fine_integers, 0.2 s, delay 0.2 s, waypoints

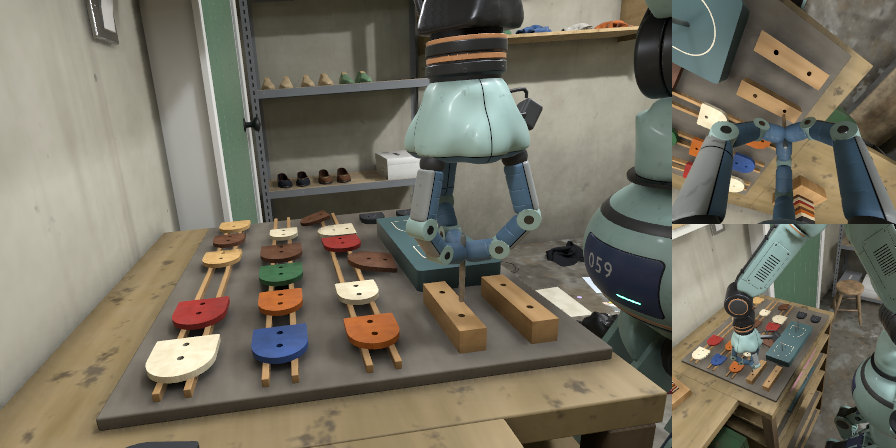R 382 201 88, 0 0 -100, 0 100 0, 0, tips 0 -7 132, 7 4 132, -7 4 132. Base. Camera 525 537 229, -10 -96 -28, -99 12 -7
38205,20106,8793,69,31375,-71,1,0,-691,13178,735,440,13189,-738,428,13193,0,0,0

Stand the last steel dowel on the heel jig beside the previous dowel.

37709,16137,13793,78,31433,71,57,0,346,12318,-785,-412,11825,751,-468,11910,15,-65,-1
